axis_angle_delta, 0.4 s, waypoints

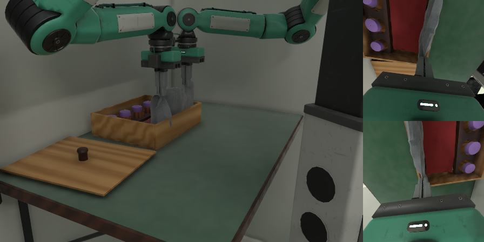R 484 66 159, 1 -1 -100, 81 59 0, 2. L 388 197 160, -2 0 -100, -81 -59 1, 2. Base. Camera -481 544 371, 86 -41 -31, -43 -90 1

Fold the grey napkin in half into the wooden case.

right position: 0.6 0.7 -1.1; rotation: 0.92 -0.38 0.11 0.8; gripper: 0.3
left position: 0.5 0.7 -1.1; rotation: -0.07 -0.99 -0.09 0.6; gripper: 0.2
base: 0.0 0.0 -0.1
